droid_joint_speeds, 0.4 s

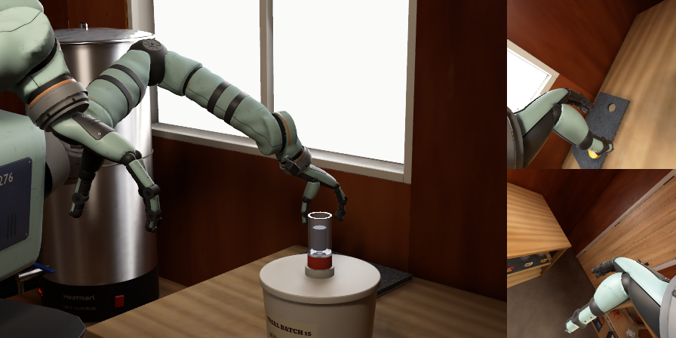R joints 113 72 -61 127 -129 116 -137, 415 -137 386, 0 0 -100, 100 0 0, 81, tips 13 -10 103, 18 89 104, 3 90 105. L joints 60 118 -78 107 81 -48 84, 402 607 164, 0 -1 -100, -70 -71 1, 61, tips 13 -3 105, 18 -76 105, 4 -76 105. Torso joints 221. Base. Camera 889 -842 638, -39 89 -24, 92 40 -2

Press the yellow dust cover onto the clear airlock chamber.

[0.00, 0.00, 0.00, 0.00, 0.00, 0.00, 0.00, 0.00, 0.000, 0.000, 0.000, 0.000, 0.000, 0.000, 0.000, 0.000, 0.000, -0.29, -0.08, -0.35, -0.53, 0.03, 0.86, -0.63, 0.25, 0.000, 0.000, 0.000, 0.000, 0.000, 0.000, 0.000, 0.000, 0.000, 0.000, 0.000, 0.000, 0.000]
